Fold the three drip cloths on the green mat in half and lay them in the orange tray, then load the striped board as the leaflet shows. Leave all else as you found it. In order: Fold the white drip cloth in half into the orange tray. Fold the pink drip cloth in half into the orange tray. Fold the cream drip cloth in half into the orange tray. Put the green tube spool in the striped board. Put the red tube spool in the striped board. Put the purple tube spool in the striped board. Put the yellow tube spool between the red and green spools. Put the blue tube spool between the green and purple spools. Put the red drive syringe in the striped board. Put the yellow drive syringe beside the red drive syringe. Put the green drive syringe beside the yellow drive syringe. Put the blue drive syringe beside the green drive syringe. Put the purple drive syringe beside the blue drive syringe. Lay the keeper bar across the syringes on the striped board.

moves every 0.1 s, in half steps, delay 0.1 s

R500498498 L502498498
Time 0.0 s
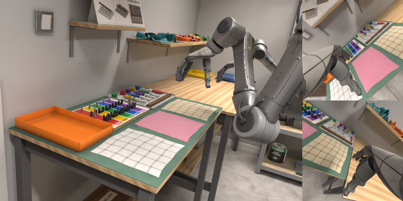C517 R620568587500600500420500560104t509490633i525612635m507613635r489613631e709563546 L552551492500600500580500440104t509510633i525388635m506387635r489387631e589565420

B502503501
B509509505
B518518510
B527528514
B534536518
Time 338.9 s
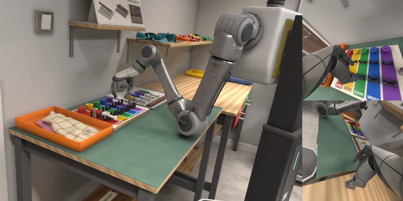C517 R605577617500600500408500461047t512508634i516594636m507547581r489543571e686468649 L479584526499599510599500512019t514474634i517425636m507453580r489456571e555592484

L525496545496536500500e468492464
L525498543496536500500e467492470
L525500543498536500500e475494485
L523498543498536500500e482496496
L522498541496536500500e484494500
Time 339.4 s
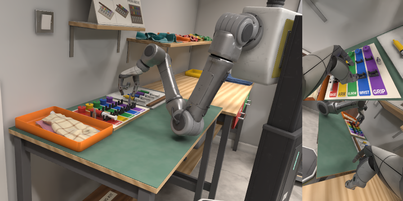C517 R605577617500600500408500461047t512508634i516594636m507547581r489543571e686468649 L485584537501600506598500480019t514474634i517425636m507453580r489456571e549591477

L520498538496536500500
L518498540498536502500e475490493
L516498540498536502500e467488488
L514500542498536502500e466488494
L511502545498536502500
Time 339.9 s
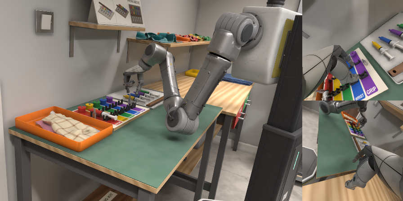C517 R605577617500600500408500461047t512508634i516594636m507547581r489543571e686468649 L490584548501600501587500450019t514474634i517425636m507453580r489456571e544589475

L511502547498536502500
L509502549498536502500
L507502549498534504500
L505502549498536504500
L505504549500536504500
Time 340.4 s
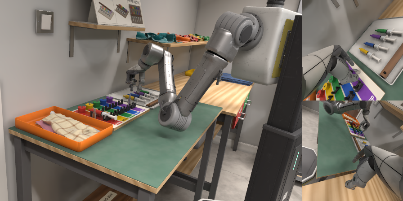C517 R605577617500600500408500461047t512508634i516594636m507547581r489543571e686468649 L493585561498600497567499426019t514474634i517425636m507453580r489456571e536586478

L503504549500536504500
L501504546500536504500
L499504544500536504500
L499506542500536504500
L500506538500536504500
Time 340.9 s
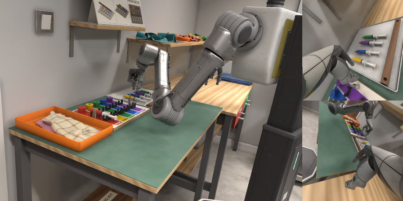C517 R605577617500600500408500461047t512508634i516594636m507547581r489543571e686468649 L493586573493600496540499408019t514474634i517425636m507453580r489456571e529582481

L498504534502534504500
L499506530502536504500
L497506526502536504500
L498506520502536504500
L498506514502536504500
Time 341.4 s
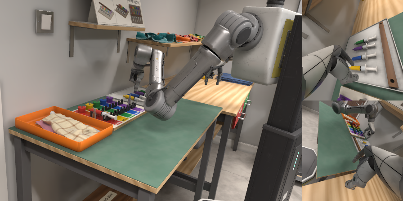C517 R605577617500600500408500461047t512508634i516594636m507547581r489543571e686468649 L493589582488599498509499400019t514474634i517425636m507453580r489456571e521577483

L499506510501536506500
L499508508501536506500
L497508506502534504500
L497508506504534504500
L498510504502534504500
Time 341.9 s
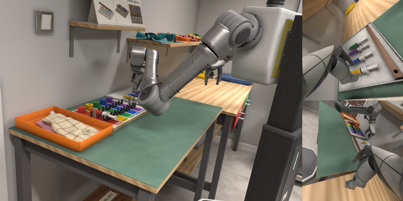C517 R605577617500600500408500461047t512508634i516594636m507547581r489543571e686468649 L492591585483599503477499403019t514474634i517425636m507453580r489456571e515572482

L500512504502532502500
L500512502502528502500
L500512502504522502500
L500512500502516502500
L500512500500510500500
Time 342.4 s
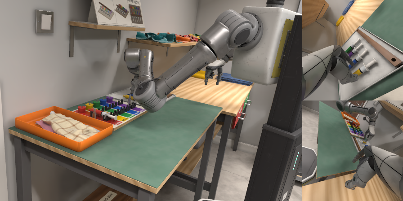C517 R605577617500600500408500461047t512508634i516594636m507547581r489543571e686468649 L492594587482598509454500411019t514474634i517425636m507453580r489456571e510568481

L500510500500506500500
hold
hold
hold
L500504498
L500510498
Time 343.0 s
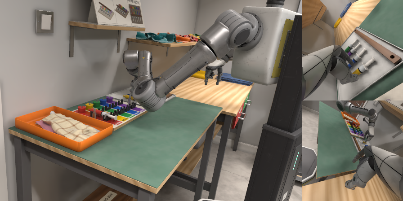C517 R605577617500600500408500461047t512508634i516594636m507547581r489543571e686468649 L491596587482598510451500413019t514474634i517425636m507453580r489456571e510568481

L500518498
L500520498502498500500
L500524498
L502522498
L502518498
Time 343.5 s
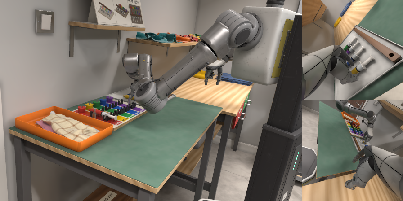C517 R605577617500600500408500461047t512508634i516594636m507547581r489543571e686468649 L491601587482598510451500413019t514474634i517425636m507453580r489456571e511570480

L502514498
L500508498
L500502498
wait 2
Lt501495500i500505500
Lt501494500i500506500
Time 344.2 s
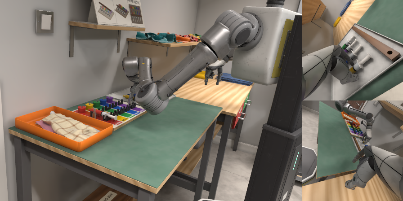C517 R605577617500600500408500461047t512508634i516594636m507547581r489543571e686468649 L491604587482598510451500413019t514474634i517425636m507453580r489456571e512570480

Lt501494500i500506500
Lt501495500i500507500
Lt501495500i501507500
Lt501495500i501508500
Lt500495499i501507498
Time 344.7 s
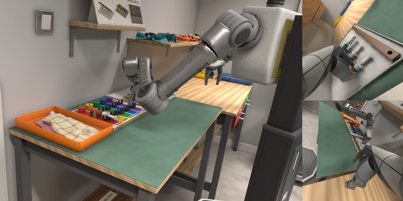C517 R605577617500600500408500461047t512508634i516594636m507547581r489543571e686468649 L491604587482598510451500413009t516467635i516432637m507453580r489456571e512570480

Lt501490497i502512496m500500497r500500497
Lt501485495i502516494
Lt501487496i502513496m500500496r500500497
Lt501491497i501507497m500500497r500500497
Lt501493498i501506498m500500497r500500497
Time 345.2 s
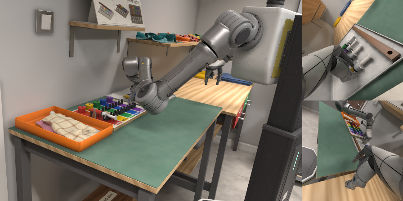C517 R605577617500600500408500461047t512508634i516594636m507547581r489543571e686468649 L491604587482598510451500413007t516467635i517434636m507453577r489456568e512570480

Lt501493498m500500497r500500497
Lt501493498m500500497r500499497
Lt501493498m500500497
L500496498
L500490498
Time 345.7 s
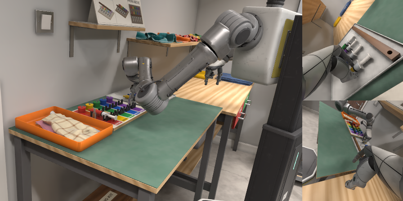C517 R605577617500600500408500461047t512508634i516594636m507547581r489543571e686468649 L491604587482598510451500413008t516467634i517433636m507452572r489455563e512570480

L500480498
L502472498e497496508
L504464498
L507456495
L507452489
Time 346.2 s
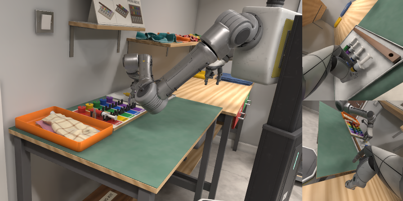C517 R605577617500600500408500461047t512508634i516594636m507547581r489543571e686467649 L492599587482598510451500413008t516467634i517433636m507453571r489455563e512570481

L512452483500498500500
L511456469
L510458449500496500500
L503466436t501492498i501508498m500499499r500499499
L496478429t501490497i502510497m500499498r500499498
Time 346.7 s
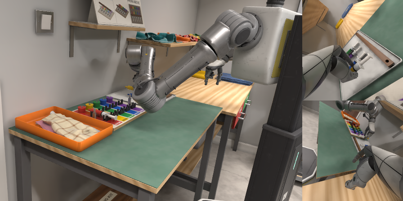C517 R605577617500600500408500461047t512508634i516594636m507547581r489543571e686468649 L494588581481598510453500412008t516467634i517433636m507453571r489455563e509568475

L488488428500498498500t501489497i502511497m500499497e504496442
L482496430t501487497i502513496r500499498
L476500427t501486496i501514495
L472502425t502486496i502514495
L468502422t501490497i502510497
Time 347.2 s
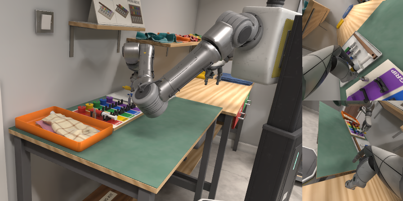C517 R605577617500600500408500461047t512508634i516594636m507547581r489543571e686468649 L491585563482598511454501411008t516466634i517434636m507451568r489454560e510566459

L464502422t501494498i501506498
L462502421m500500501r500500501e508482443
L462504423r500501502
L462504425t501492498i501507498
L462504427t501493499m499501501
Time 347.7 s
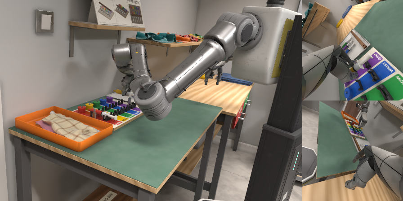C517 R604577617500600500408500461047t512508634i516594636m507547581r489543571e686468649 L481586544482598511454501411009t516467634i517433635m507451569r489454561e512561442

L465506430i501507499
L469506434
L471506438m500500501e512488467
L471506438
L474510443
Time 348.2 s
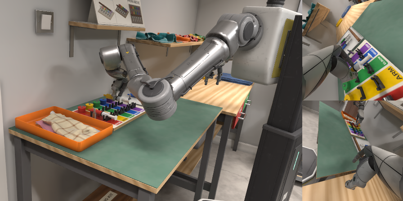C517 R604577617500600500408500461047t512508634i516594636m507547581r489543571e686468649 L472588526482598511454501411008t516467634i517433636m507452570r489454562e515556430

L479512453
L485516468
L492518481
L497518492498500502500
L500518496
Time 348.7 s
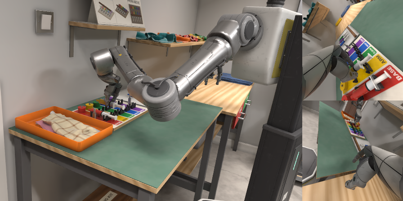C517 R604577617500600500408500461047t512508634i516594636m507547581r489543571e686468649 L467591516482598511454501411008t516467634i517433636m507452570r489454562e518554425

L502512498
hold
hold
L502498500
hold
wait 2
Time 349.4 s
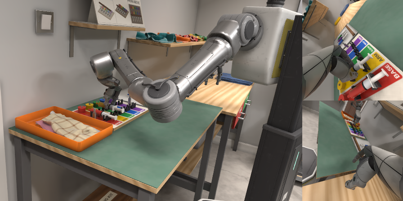C517 R604577617500600500408500461047t512508634i516594636m507547581r489543571e686468649 L467594516481598510454500411008t516467634i517433636m507452570r489454562e519555425

L502496500
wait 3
L504500500
L504502498
L504506498
L502506498
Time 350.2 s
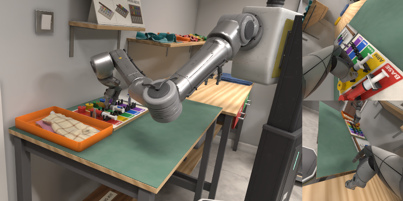C517 R604577617500600500408500461047t512508634i516594636m507547581r489543571e686468649 L467595516481598510454500411008t516467634i517433636m507452570r489454562e519555425

L502506500
L502506500
L502506500
L500506498
L500506498
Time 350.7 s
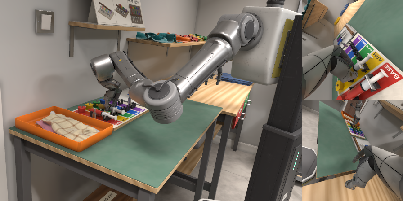C517 R604577617500600500408500461047t512508634i516594636m507547581r489543571e686468649 L467597516481598510454500411008t516467634i517433636m507452570r489454562e519556426

L502506498
L502506498
L502506500
L502506500
hold
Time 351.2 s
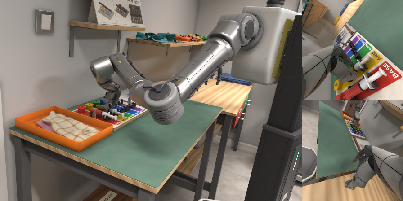C517 R604577617500600500408500461047t512508634i516594636m507547581r489543571e686468649 L467599516481598510454500411008t516467634i517433636m507452570r489454562e520557426

Lt502492498
Lt502490497i501509497m500500499
Lt502489497i501510497m500499498r500499499
Lt501495499i500505499m500500499r500500499
Lt500500501i500499500m500500501r500501500
Lt500501500r500501501
Li500499500
Lt500501499i500499500
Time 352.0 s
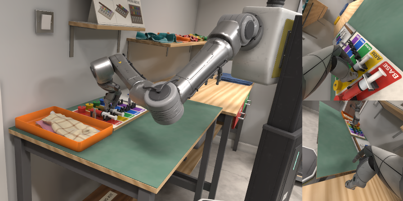C517 R604577617500600500408500461047t512508634i516594636m507547581r489543571e686468649 L467599516481598510454500411010t515469635i517433636m507452570r489455562e520557426

Li500498500
Lt499505500i500495500
Li499494500m500502504r500501504
Lt500503500m500501505r500501506
Lt500499500i500499500m500500505r500501506
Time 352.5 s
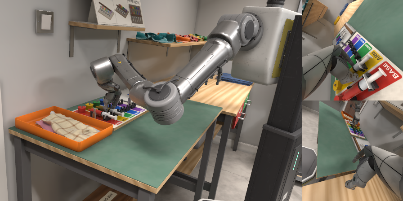C517 R604577617500600500408500461047t512508634i516594636m507547581r489543571e686468649 L467599516481598510454500411017t515473634i516427636m507453573r489456565e520557426

Lm500499504r500501505
Lt500499500m500499504
hold
Lm500500502r500500501
Lm500500502
L502494498
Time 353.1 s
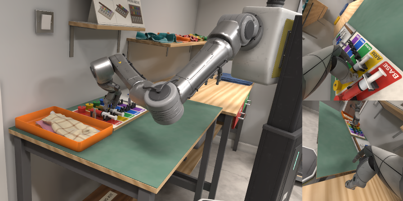C517 R604577617500600500408500461047t512508634i516594636m507547581r489543571e686468649 L467599516481598510454500411016t515472634i517427636m507453579r489457571e520557426

L502486498
L502478500
L502470500
L502466500
L502462502
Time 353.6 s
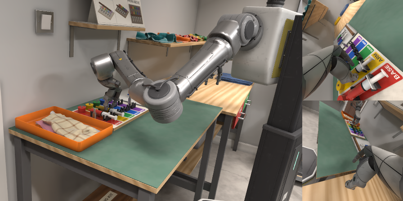C517 R604577617500600500408500461047t512508634i516594636m507547581r489543571e686468649 L467595516481598510454500411016t515472634i517427636m507453580r489457571e519556425

L509464513
L519466532e488504521
L527474549
L530482558
L532490560
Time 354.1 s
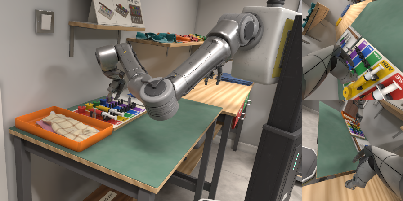C517 R604577617500600500408500461047t512508634i516594636m507547581r489543571e686468649 L471587523481598509454500411016t515472634i517427636m507453580r489457571e516555428

L533492564
L537494570
L538494575
L538494579502500500500
L539494583e488528571
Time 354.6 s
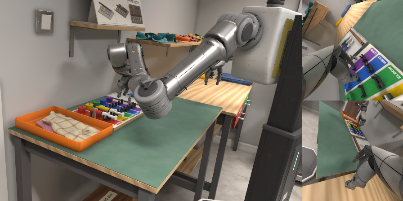C517 R604577617500600500408500461047t512508634i516594636m507547581r489543571e686468649 L479586541481598509454500411016t515472634i517427636m507453580r489457571e512558439

L541496585e492530576
L541496585e491526580
L539496585
L539498587
L539500589
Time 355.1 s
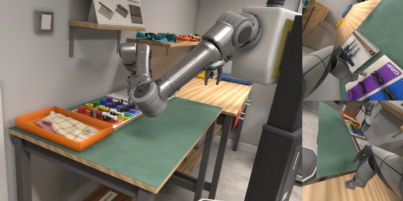C517 R605577617500600500408500461047t512508634i516594636m507547581r489543571e686468649 L489585563481598509454500411016t515472634i517427636m507453580r489457571e509565458

L539500589502502500500
L537502588
L537504588502502500500e511512588
L535506584
L533506582
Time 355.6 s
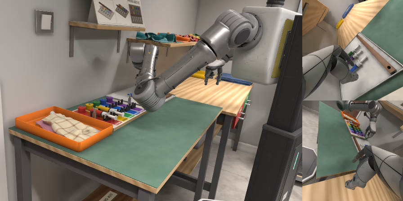C517 R605577617500600500408500461047t512508634i516594636m507547581r489543571e686467649 L499586587482598510453500412016t515472634i517427636m507453580r489457571e509567479

L532508580502502500500
L530510576
L527512567
L523512563
L522510557
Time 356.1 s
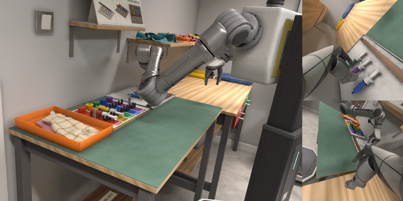C517 R605577617500600500408500461047t512508634i516594636m507547581r489543571e686467649 L506589607482598510452500412016t515472634i517427636m507453580r489457571e512568498

L521510551502502500500
L517512544
L512512538
L511516529
L508518523
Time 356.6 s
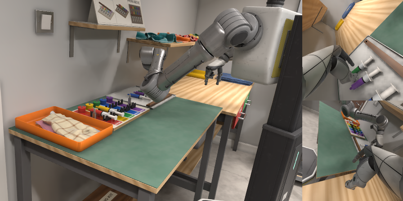C517 R605577617500600500408500461047t512508634i516594636m507547581r489543571e686467649 L511593619482598510452500412016t515472634i517427636m507453580r489457571e516566510

L508520517
L505516511
L503510506
hold
hold
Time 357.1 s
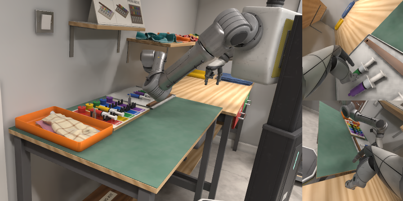C517 R605577617500600500408500461047t512508634i516594636m507547581r489543571e686467649 L512597623482598511452501412016t515472634i517427636m507453580r489457571e518567513

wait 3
L498498496
hold
hold
L500498496
hold
hold
L500502498
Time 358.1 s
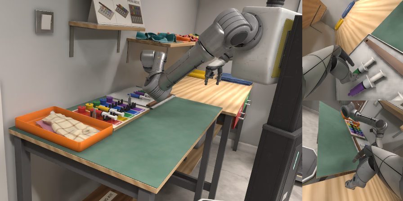C517 R605577617500600500408500461047t512508634i516594636m507547581r489543571e686467649 L512597623482598511452501412016t515472634i517427636m507453580r489457571e518567513

L498508498
L498516496
L500518496
L500520496500502502500
L500518498
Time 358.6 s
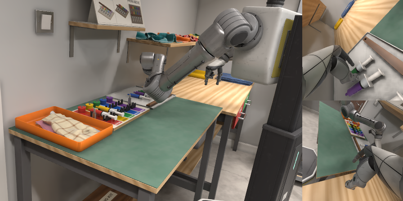C517 R605577617500600500408500461047t512508634i516594636m507547581r489543571e686467649 L512601623482598511452501412016t515472634i517427636m507453580r489457571e519568512

L500516498498500500500
L500512498
L500506496
hold
hold
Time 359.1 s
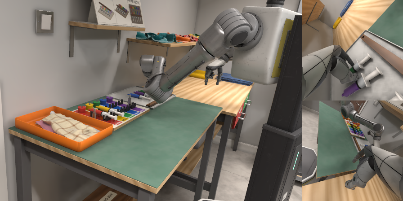C517 R605577617500600500408500461047t512508634i516594636m507547581r489543571e686467649 L512604623482598510451500413016t515472634i517427636m507453580r489457571e519568512

hold
Lt501497500i500505500
Lt501495500i500506500
Li500507499
Lt501496500i501507499
Lt500501500i500502500
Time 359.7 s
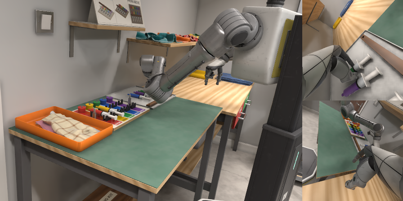C517 R605577617500600500408500461047t512508634i516594636m507547581r489543571e686467649 L512604623482598510451500413010t515468634i517432636m507453580r489457571e519568512

Lt501495498i501506498m500500499r500500499
Lt501489497i502511497m500500496r500500497
Lt501485495i502514495
Lt501485496m500500497r500500497
Lt501486496m500500497r500500497
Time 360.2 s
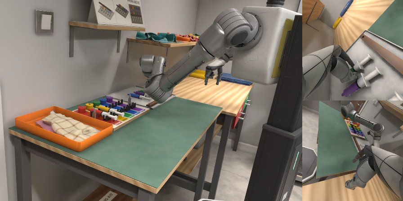C517 R605577617500600500408500461047t512508634i516594636m507547581r489543571e686467649 L512604623482598510451500413008t516467634i517434635m507452577r489457569e519568512

L500498498t501486496m500500497r500500497
Lt501486496m500500497r500500497
Lt501486496m500500497r500499497
L500496498t501486496m500500497r500499497
L500490498t501486496m500500497r500499497e503500506
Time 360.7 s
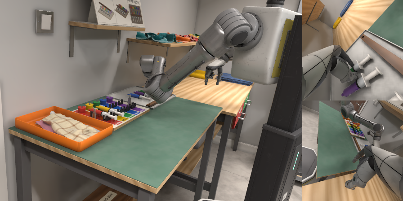C517 R605577617500600500408500461047t512508634i516594636m507547581r489543571e686467649 L512604623482598510451499413008t516467634i517435635m507452572r489456564e519568512

L500482498t501486496m500500497
L500476498t501486496m500500497r500499498
L499470494t501486496m500499498
L499466488t501486496r499498499
L498464480t501486496
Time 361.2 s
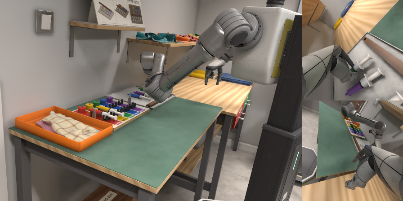C517 R605577617500600500408500461047t512508634i516594636m507547581r489543571e686467649 L512599622482598510451500413008t516467634i517435635m507451568r489455561e519568513

L497464470t501486496
L494468459t501486496
L491474455t501486496
L487480452t501486496
L486480448500498500500t501486496
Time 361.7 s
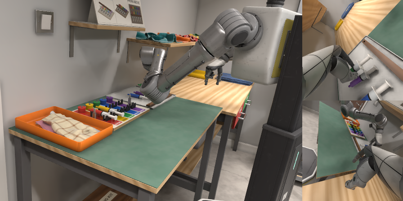C517 R605577617500600500408500461047t512508634i516594636m507547581r489543571e686468649 L510592614481598510451500413008t516467634i517435635m507451568r488453560e516568507

L482482442t501486496
L477482435t501486496
L473484431500498500500t501486496
L472484427t501486496e488502442
L468486422498498498500t501486496e490500441
